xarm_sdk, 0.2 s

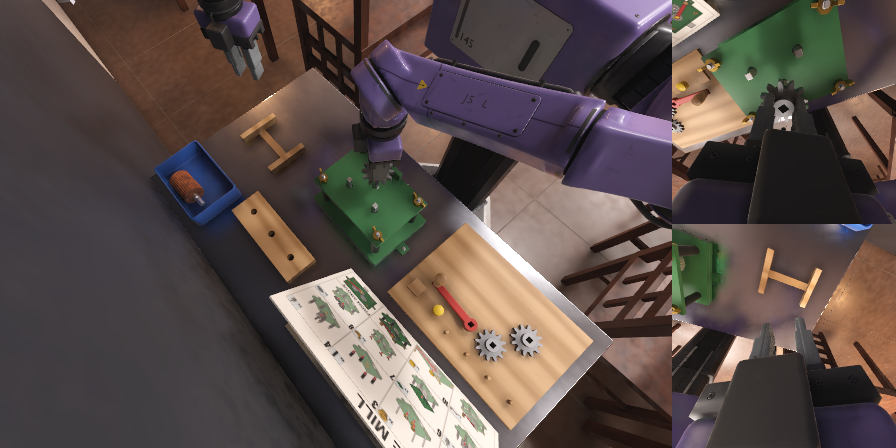R 495 -278 261, 0 1 -100, 54 -84 -1, 28. L 411 23 200, 0 0 -100, -52 -86 0, 25. Base. Camera 633 249 736, -16 -32 -93, -80 59 -6
right.set_servo_cartesian([495.4, -277.9, 261.2, -179.6, -0.4, 33.0])
right.set_gripper_position(256)
left.set_servo_cartesian([410.7, 23.0, 200.0, -179.9, 0.3, -31.2])
left.set_gripper_position(230)
base.move(0.0, 0.0, 0.0)

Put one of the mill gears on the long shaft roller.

right.set_servo_cartesian([495.3, -277.7, 261.5, -179.6, -0.4, 33.0])
left.set_servo_cartesian([411.8, 23.0, 198.9, -179.9, 0.3, -31.2])
left.set_gripper_position(3)
base.move(0.0, -0.1, 0.0)
